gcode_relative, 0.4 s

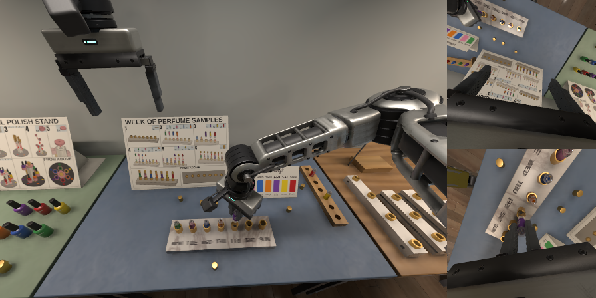R 329 -84 123, 0 0 -100, 78 62 0, 15. L 432 130 423, 0 0 -100, 0 100 0, 110. Base. Camera 124 -14 550, 76 -12 -64, -16 -99 0

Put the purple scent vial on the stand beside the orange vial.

T1 G91 G1 X-0.1 Y-0.4 Z-3.6 A0.0 B0.0 C0.0 S0.0
